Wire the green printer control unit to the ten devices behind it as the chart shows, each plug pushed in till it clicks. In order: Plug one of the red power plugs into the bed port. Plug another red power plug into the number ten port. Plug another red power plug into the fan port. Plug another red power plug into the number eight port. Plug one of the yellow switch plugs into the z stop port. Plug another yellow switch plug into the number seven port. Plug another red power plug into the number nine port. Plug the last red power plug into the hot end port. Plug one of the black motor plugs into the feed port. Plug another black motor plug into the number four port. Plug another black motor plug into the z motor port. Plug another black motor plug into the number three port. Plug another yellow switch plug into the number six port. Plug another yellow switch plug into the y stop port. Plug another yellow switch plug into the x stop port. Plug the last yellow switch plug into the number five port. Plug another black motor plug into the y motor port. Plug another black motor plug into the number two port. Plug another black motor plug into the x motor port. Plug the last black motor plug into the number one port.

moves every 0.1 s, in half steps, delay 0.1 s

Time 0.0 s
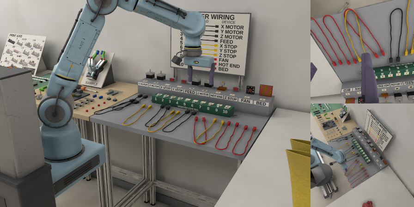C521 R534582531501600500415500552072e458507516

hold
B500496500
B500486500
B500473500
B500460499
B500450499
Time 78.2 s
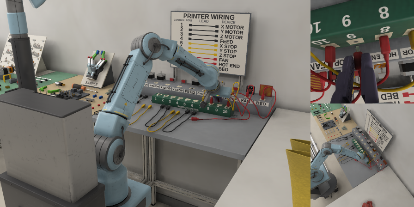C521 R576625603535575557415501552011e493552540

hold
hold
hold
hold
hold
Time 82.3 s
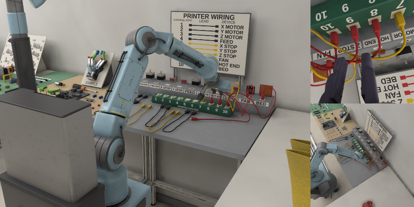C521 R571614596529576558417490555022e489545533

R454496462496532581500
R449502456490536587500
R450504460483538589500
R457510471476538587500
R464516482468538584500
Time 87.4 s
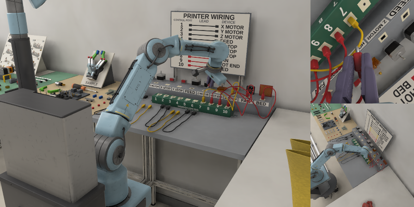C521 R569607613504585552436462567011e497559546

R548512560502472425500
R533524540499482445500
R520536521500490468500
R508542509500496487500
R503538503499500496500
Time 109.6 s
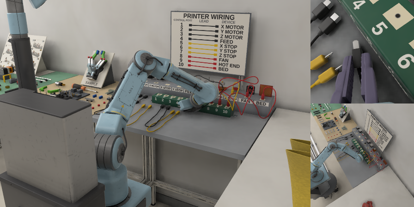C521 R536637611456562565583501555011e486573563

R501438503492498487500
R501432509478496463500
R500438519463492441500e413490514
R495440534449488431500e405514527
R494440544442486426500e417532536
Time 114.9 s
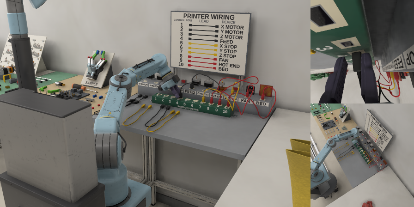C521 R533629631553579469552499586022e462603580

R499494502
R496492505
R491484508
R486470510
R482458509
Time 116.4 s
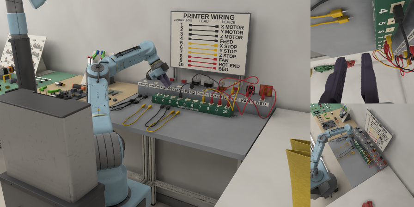C521 R519611617553579469551499586022e439589574

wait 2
R500500500
B500506500
B499518500
B499534500
B500546500
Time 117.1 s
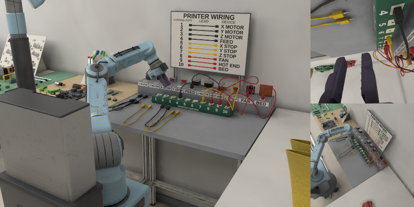C521 R516611619553579469552499586022e436589575

B500552500
B500552499
B500549499
B500538500
B500523500
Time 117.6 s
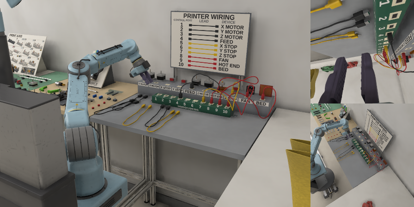C521 R492611634553579469552499586022e410589591

B500507500
hold
hold
hold
hold
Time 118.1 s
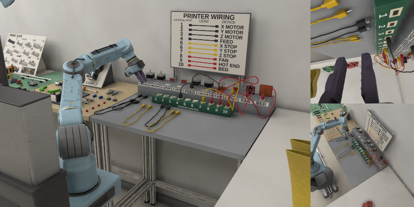C521 R489611635553579469552499586022e409589592

R507500492515506499512
R514500484535514497500
R527500469559526499500
R540502461577534502500e468476481
R550498451584538509500e483470482
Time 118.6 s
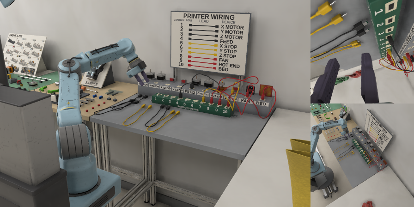C521 R493612631550586489563472572034e402585589

R554498451583540517500e504462482
R561504450580540524500
R563514456579540530500
R563530464573538539500
R562542466570536544500e589466492
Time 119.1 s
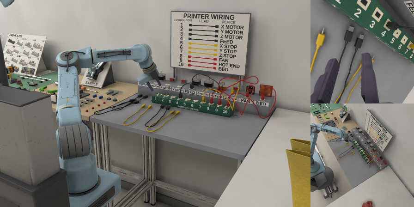C521 R509614618538584538589455511034e411574585

R556550470566532549500e597474494
R543552478560526549500e599480493
R530542487542518537500
R515528492522508522500
R505514497510502509500
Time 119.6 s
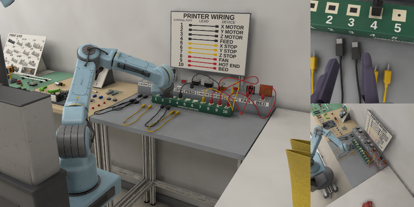C521 R520626612521568570597496475034e432570583

R503506499503500503500
hold
R500500500
hold
hold
R497506508500502500487
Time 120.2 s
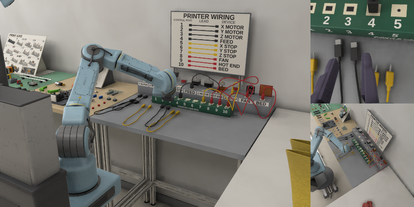C521 R521627612519567572597500474034e433570583

R496516513500506500500
R493530521500508500500
R492540523500510500500
R494544519500508500500
R497542509e496538520
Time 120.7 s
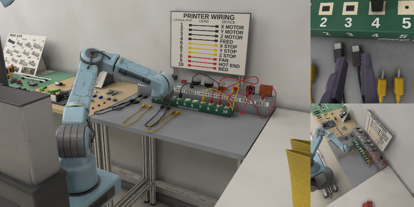C521 R519634616524567570595500468021e430577588

R499532502500502500500
R500520500500500500497
R497508501500500500500
R496504501
hold
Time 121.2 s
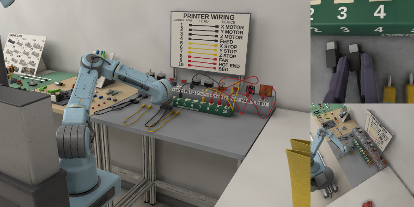C521 R519640617524567570594500467018e429581590

hold
R499500502500500500481
hold
hold
hold
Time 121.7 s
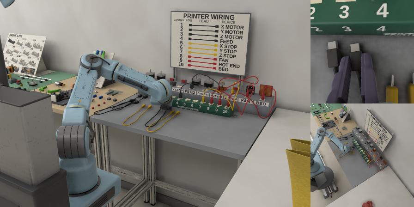C521 R519640617524567570594500467015e429581590

hold
hold
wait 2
R503500499
hold
hold
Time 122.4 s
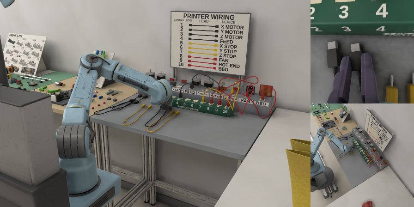C521 R519640617524567570594500467014e429581590

hold
R494496492
R487490481
R480488466
R473488455
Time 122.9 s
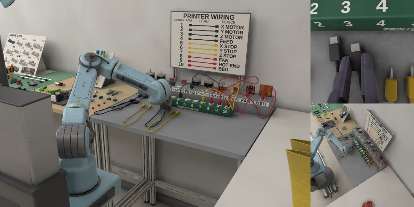C521 R516639613524567570594500467014e428578588

R473480453499498497500
R475472460496492492500e482466479
R487462475490480480500
R498452487484468465500
R507448492479452449500
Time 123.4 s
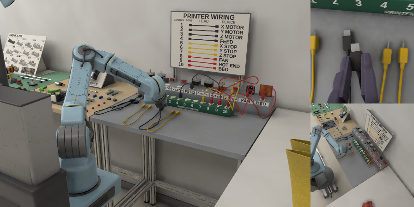C521 R512630604525568569597483481014e423568582

R511448493474442439500
R518448491469436433500
R523446489468434432500e504470474
R529446482468432432500e511468472
R532448481467432434500
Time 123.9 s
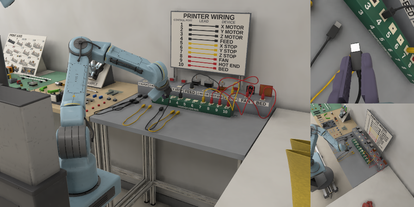C521 R517616601528570565562435544014e424559575

R534452480467432434500
R534456480467432434500
R534464480465430434500
R533478482464432437500e526478473
R538490487463432439500e531486483
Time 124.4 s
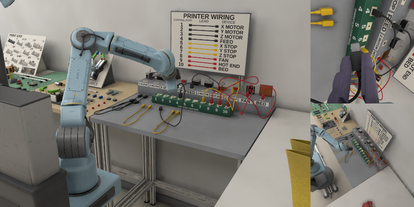C521 R526606596531573561478443579014e430550565

R543496497464430437500e538492487
R549500512466432443500e541500497
R551502530468440449500
R558504549475454460500
R560504562483470473500
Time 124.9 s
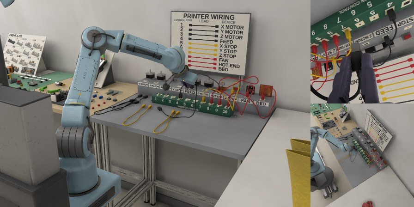C521 R539605601534575557419492558014e442552566

R563504578492484487500e555556543
R562504588497494495500e558566547
R557504590e558566540
R551502586e560564530
R544504576e558560523
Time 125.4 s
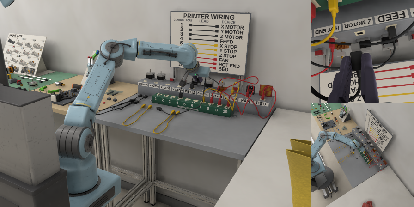C521 R555605623535575556414501552014e458568576

R539508566
R528516549
R520526536
R510536522
R504540508
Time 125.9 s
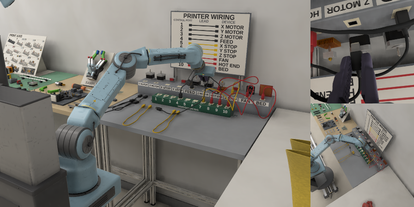C521 R563610635535575557415500552014e468578579

R500534500
R500520500
R500510500
hold
hold
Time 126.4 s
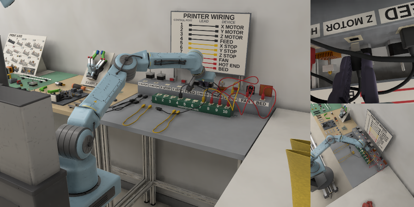C521 R563615635535575557415500552014e468580580

R500500500
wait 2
R501504498502500501500
R501506498504500499500
R501506498
R500506500
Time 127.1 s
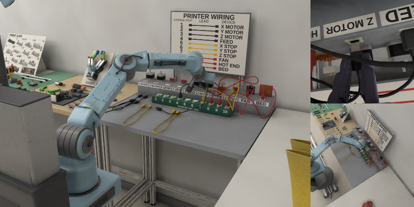C521 R563616634535573558415499552014e467579580

R500508500
R500512500
R500514500
R500518500e499512508
R500522500
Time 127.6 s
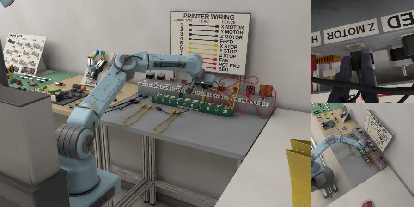C521 R563619635535573559415499552014e467581581

R498522499
R500524500
R500526500
hold
hold
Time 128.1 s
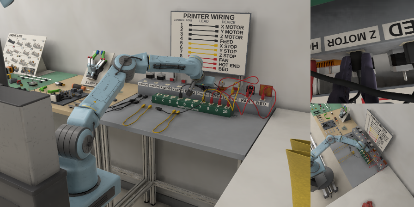C521 R563620635536572559415500552014e467581581

R500514500
R500508500
R500502500
R500498500
hold
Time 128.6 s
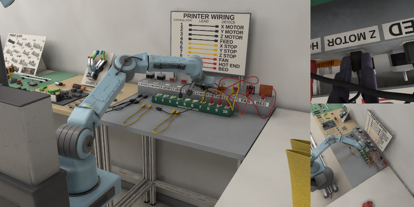C521 R563620635535573558415499552014e467581581

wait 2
R500506500
R498512499500498500511
R500508500
R500500500
R500492500
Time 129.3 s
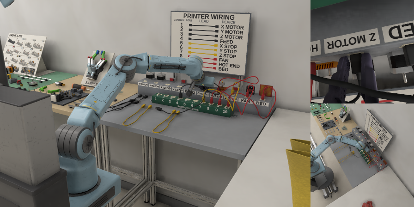C521 R563621635535573558414499551026e467581581

R496492499
R493490496
R489478488
R489462484
R487450481e484474491
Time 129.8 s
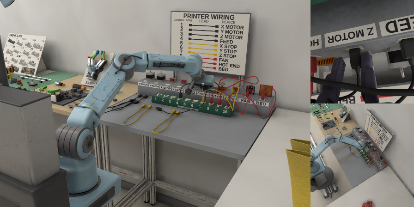C521 R561617633535573559414499552025e465577579

R489446482500502500500
R489450482501504503500
R482458473508514513500
R470468456515528524506
R454482436524544537500
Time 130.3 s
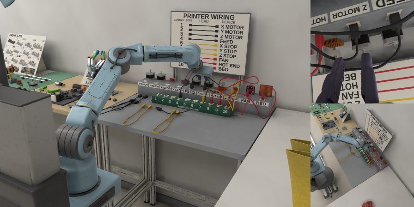C521 R557604626534573559419491558025e459568576

R442492420529556547500e434450482
R433496408534564557500e431452479
R431498408535566560500e435454474
R430498405534568562500e439454469
R431500408534568564500e443458469
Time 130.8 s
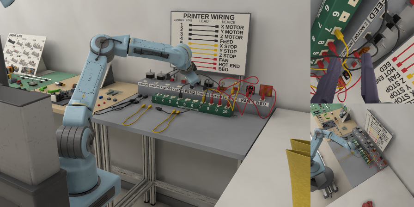C521 R540602604533571562475443578031e441555569

R438502420535570566500e452470474
R450506439533568566500e465484486
R464520463533568566500
R478536484533566566500
R485550499531564565500
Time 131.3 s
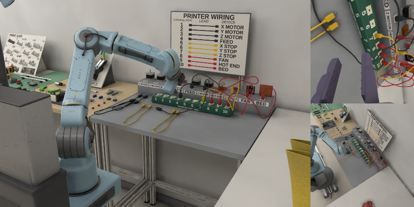C521 R526605587530569565559433544031e433552568

R491558503532566568500
R492562506532566568500e513544542
R494562504529560564500e516546541
R495558503524552556500
R495552503519542544500
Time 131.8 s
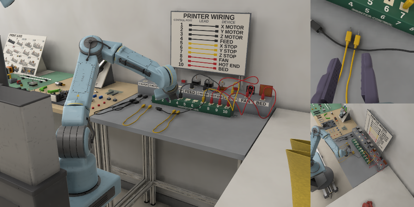C521 R524621588527568569596480482031e436563578

R496540501512526527500
R498524499506512513500
R500512500
hold
R500500500500500500500
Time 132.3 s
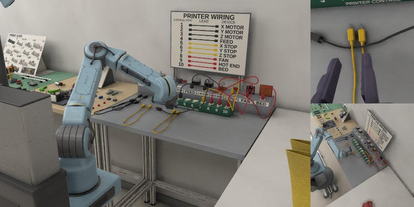C521 R523629589527567569593500464031e438567580

hold
R499500502500500500478
R496506507497502501500
R491512514495504503500
R486524523492506504500
R483536526491506503500
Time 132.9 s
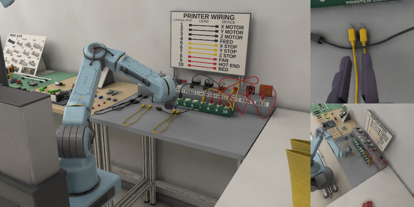C521 R522630591527569567593500462009e435570583

R487540519493504502500
R493538508
R499528504499502502500
R499518502499500502491
R497508501
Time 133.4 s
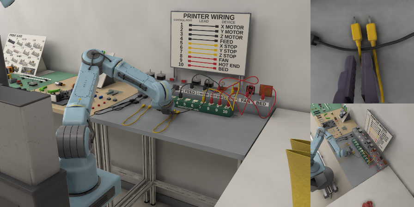C521 R520640595528572563591501459009e433577587

R496502501
hold
hold
hold
R500488500e493500502
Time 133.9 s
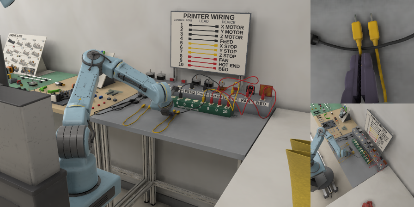C521 R519640595527572563592501460002e433577588

R498478499e491494497
R495470496e489482490
R491470489e486474485
R480478472
R467492460
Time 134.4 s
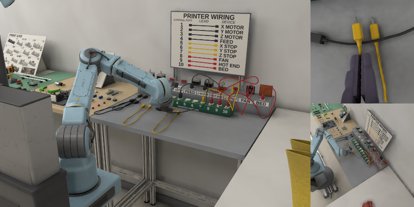C521 R518634594527572563592501460002e430573586

R463500454
R464506455
R471518461
R478526472498500499520
R490526486
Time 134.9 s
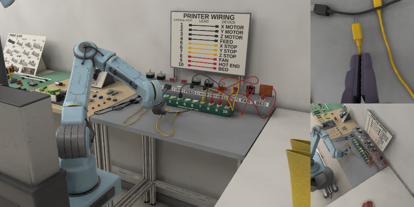C521 R509636581527572563592501460002e427566581

R497516497500500500500
R502510501
R503502499
R503492499
R501482498
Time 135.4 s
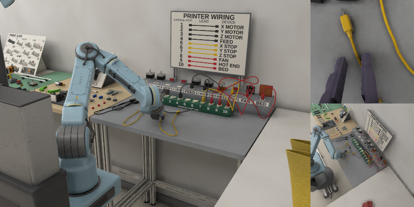C521 R508639580528572563592500460022e428567581

R500464500
R501450503e478478484
R499454502
R500466500
R500480500
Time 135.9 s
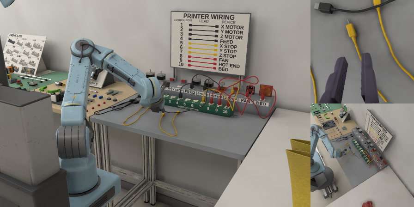C521 R508629580527572563592501460022e424562577

hold
hold
hold
R501502521497478501513
R503502547493452502500
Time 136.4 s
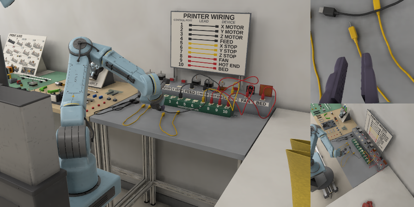C521 R508627581526573563592500461022e425560576

R510502579494428504500
R509502600498416506500e599490480
R512504605504414506500e607508489
R510506598511418506500e609524494
R510506579515428505500e601530495
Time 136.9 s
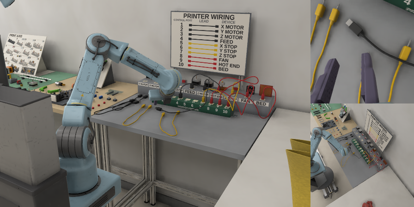C521 R510628604478574564595502530035e450559571

R506506552515446505500
R501504528511468504500
R501502511506488502500
hold
R500500500
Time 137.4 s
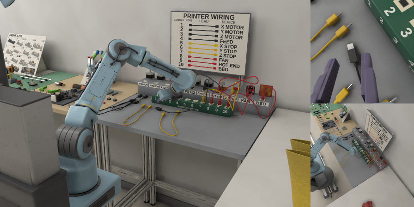C521 R512629614455567559579500561035e461563571

R500500500500500500491
R496504501500496500500
R489510503500492500500
R482520504500488500500
R477530505499484502500
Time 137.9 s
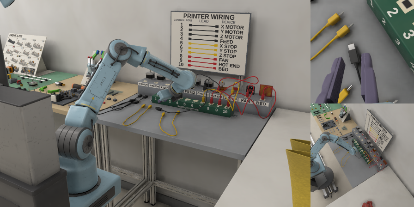C521 R510630615452567557577500564026e462564571

R480536504499486502500
R489536503500492500500
R496528501
R500518500500498500493
R499510497
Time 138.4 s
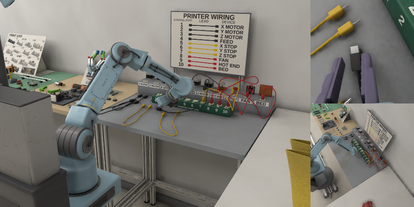C521 R506639616447567553571500570026e463567573

R497504497
R497500497
hold
hold
R500500500500500500481
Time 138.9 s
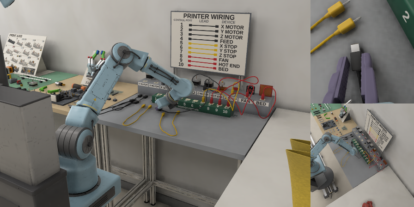C521 R506639615447567552571500571019e463567573

hold
hold
hold
hold
hold
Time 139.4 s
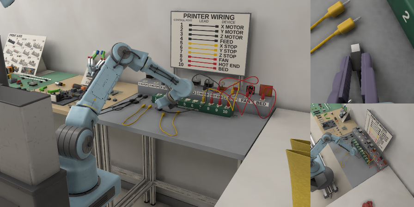C521 R506639615447567552571500571014e463567573

hold
hold
R500494500
R500484500
R500472500501500496500
R501464503505496491500
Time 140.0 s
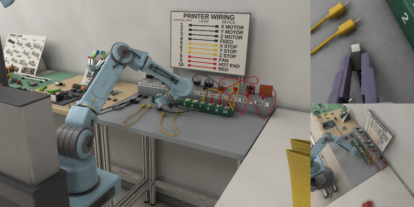C521 R506637615447567552571500571014e462565572

R503462505513488475500
R506466506523478457500e466470489
R509464511529468438500
R514466515531460426500
R515470520527456418500
